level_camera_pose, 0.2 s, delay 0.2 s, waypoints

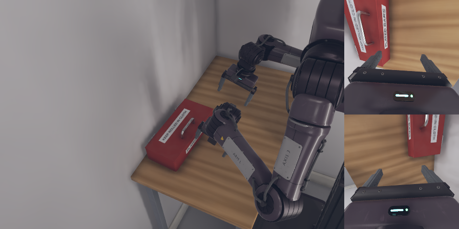R 136 948 969, -29 96 2, -80 -26 54, 110. L 32 1003 773, -27 94 18, 79 33 -52, 110. Base. Camera 1130, -8 73 68, 99 11 0
R534737492471596502420474554110 L508751443473594518579533448110 B500500500

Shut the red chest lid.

done
